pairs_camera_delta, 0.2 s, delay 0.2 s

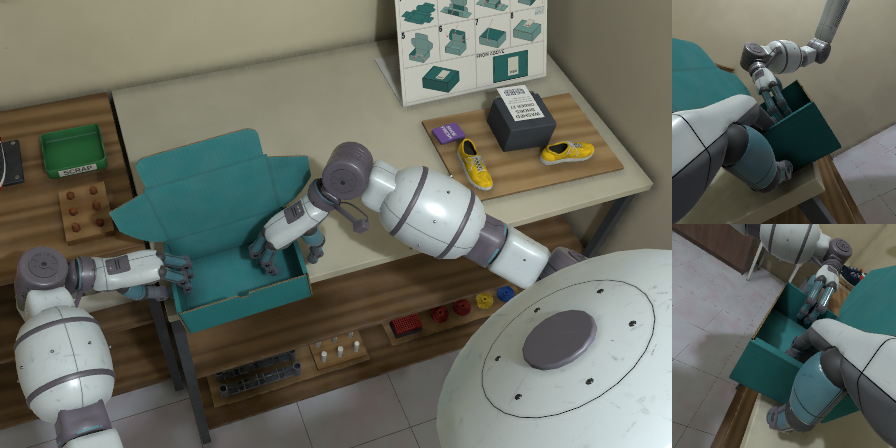R -89 74 1365, -2 59 81, -97 19 -16, 63, tips 21 15 153, 30 95 154, 6 102 155. L -311 128 1335, 45 37 81, -82 53 21, 6, tips 21 -49 150, 30 -75 152, 6 -76 153. Base. Camera 1995, 7 -60 -80

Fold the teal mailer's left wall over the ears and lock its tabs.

R: position x=+21 y=-42 z=-51 rotation rx=-0.8 ry=+1.2 rz=+2.3 grip=+3 thumb thumb_x=+0 thumb_y=+0 thumb_z=+0 index index_x=+0 index_y=+6 index_z=+0 middle middle_x=+0 middle_y=-1 middle_z=-1 | L: position x=+7 y=-7 z=-4 rotation rx=-2.5 ry=-5.6 rz=+4.3 grip=-6 thumb thumb_x=+2 thumb_y=-10 thumb_z=-3 index index_x=-1 index_y=+5 index_z=-1 middle middle_x=+1 middle_y=+4 middle_z=-1 | base forward=+0 left=+0 turn_left=-0.1
